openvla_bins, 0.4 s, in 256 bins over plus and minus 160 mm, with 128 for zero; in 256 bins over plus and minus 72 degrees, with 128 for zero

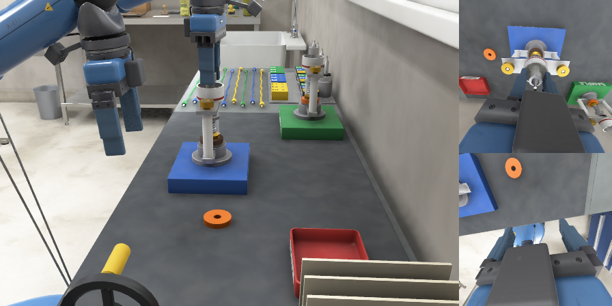R -165 -29 702, 10 92 38, -7 39 -92, 94. L -39 -156 904, 1 92 39, 21 -39 90, 34. Base. Camera 1288, -1 -92 -39

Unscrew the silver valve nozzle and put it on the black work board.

128 128 128 128 128 128 255 128 127 128 128 128 128 53 128 128 128
